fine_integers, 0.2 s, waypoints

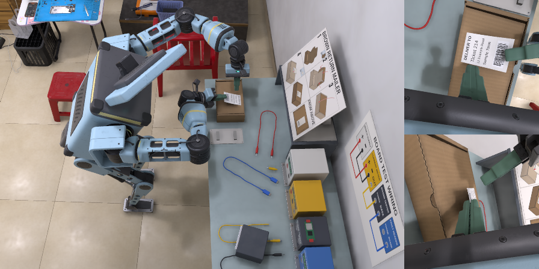R 535 93 99, 86 33 -39, 42 -1 91, 0. L 600 137 114, 0 -34 -94, -100 1 -1, 0. Base. Camera 402 -1023 1679, 1 50 -87, 100 -3 0
53490,9274,9938,14154,17446,12842,23,59990,13676,11446,20186,-20491,3646,0,0,0,0

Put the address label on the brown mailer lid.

53012,9314,8393,14154,17453,12850,37,60184,9345,7923,20201,-20482,3685,0,10,22,5
